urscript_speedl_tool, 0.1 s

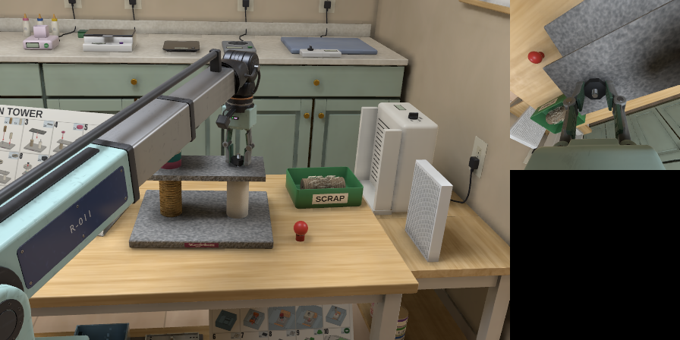R -25 505 1253, 0 100 0, -94 0 34, 34. Base. Camera 1405, 1 39 92, 100 -3 0

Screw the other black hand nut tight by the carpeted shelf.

speedl(in_tool([0.000, 0.000, 0.000, -0.02, -0.07, 1.66]), a=5)
rq_move(255)
set_base([0.000, 0.000, 0.00])
